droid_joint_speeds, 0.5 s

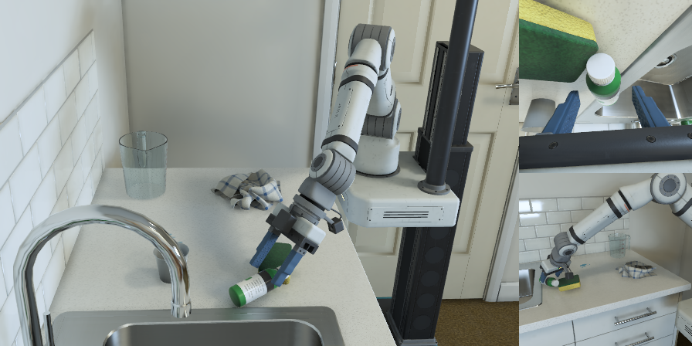R joints -66 44 80 -47 31 74, 443 649 56, 56 32 -77, -48 88 2, 64. Torso joints 482. Camera 555 1566 681, -9 -91 -42, -100 8 4

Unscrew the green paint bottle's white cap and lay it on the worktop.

[0.03, 0.17, -0.16, -0.04, -0.03, 0.00, 0.42, 0.000]
